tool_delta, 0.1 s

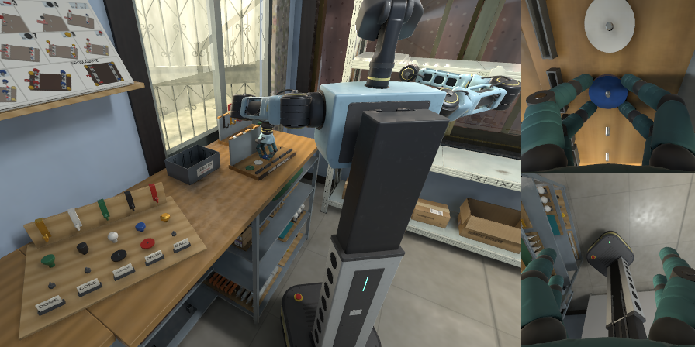R 607 405 1103, 0 100 0, 80 0 -59, 112, tips 19 -66 131, 19 66 131, -19 66 131, -19 -66 131. L 34 634 1235, 0 100 0, -80 0 60, 31, tips 19 22 131, 19 -25 131, -19 -21 131, -19 21 131. Base. Camera 676, 0 52 86, 100 0 0

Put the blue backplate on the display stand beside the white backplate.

Ri500500500m500500500r500500500 L500500500500500500507t500503500i500497500m500496500r500503500 B500500500
